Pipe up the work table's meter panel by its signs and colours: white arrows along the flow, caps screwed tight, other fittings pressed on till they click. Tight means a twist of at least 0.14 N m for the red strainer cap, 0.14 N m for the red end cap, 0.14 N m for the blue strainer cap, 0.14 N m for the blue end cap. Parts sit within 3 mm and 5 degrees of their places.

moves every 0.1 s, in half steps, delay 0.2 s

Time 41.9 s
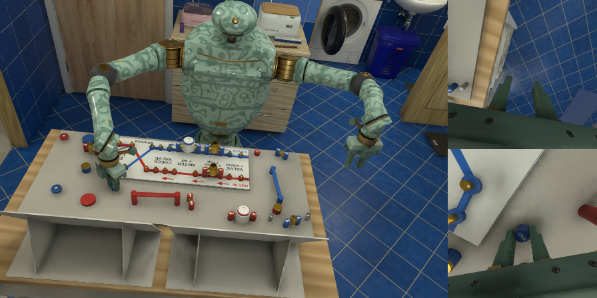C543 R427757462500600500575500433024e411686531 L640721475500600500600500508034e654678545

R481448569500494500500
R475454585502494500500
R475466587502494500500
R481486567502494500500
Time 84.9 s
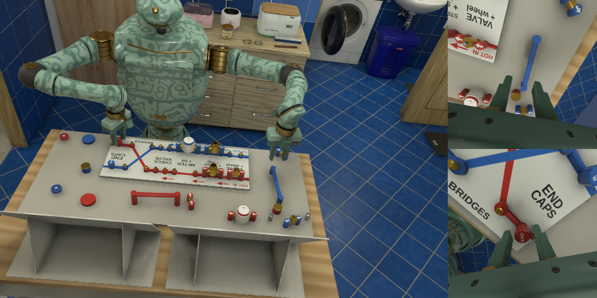C543 R422752515500600500467500405035e351687526 L571721478500600500600500508034e585678548

R500498500500390500500
R500498500500390500500
R500498500500392500500
R500500502500392500500
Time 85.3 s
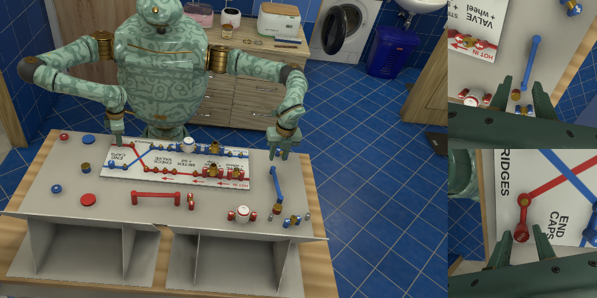C543 R422752515500600500547500412035e353681525 L571721478500600500600500508034e585678548

R500500502500392498500
R500498502500392498500
R500498500500396500500
R500500500500428500500
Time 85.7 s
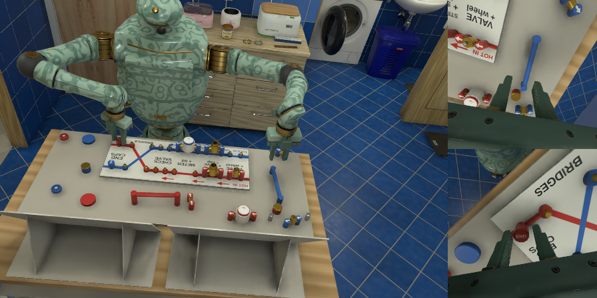C543 R422752515500600500596500474035e353676525 L571721478500600500600500508034e585678548

R500498500500464500477
R498498502500490500500
R500500502500508500500
R500500502500534500500
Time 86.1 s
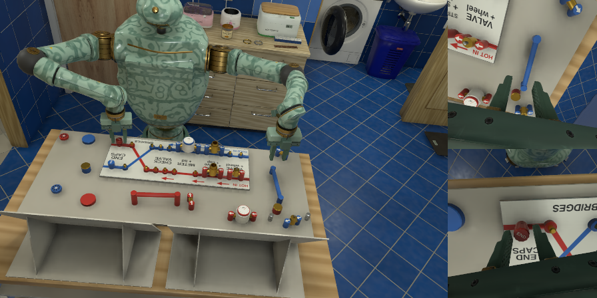C543 R422751515500600500598500519024e354674525 L571721478500600500600500508034e585678548

R500500502500560500500
R500500502500586500500
R500500502500604500500
R502500502500610500500
